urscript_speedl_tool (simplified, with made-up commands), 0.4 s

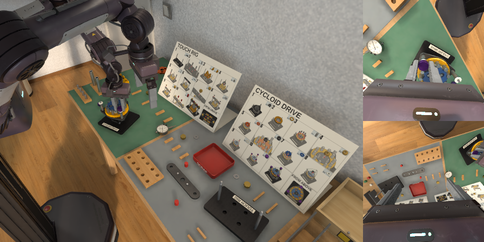R -109 469 629, 0 100 0, -45 0 89, 110. L -275 732 872, -1 100 0, -100 -1 9, 25. Base. Camera 869, 0 68 73, 100 0 0

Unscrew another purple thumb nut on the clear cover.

right: speedl(in_tool([0.000, -0.001, 0.000, 0.00, 0.00, 0.00]), a=5)
right: rq_move(0)
left: speedl(in_tool([-0.001, -0.001, 0.001, 0.01, 0.01, -2.19]), a=5)
left: rq_move(254)
set_base([0.000, 0.000, 0.000])
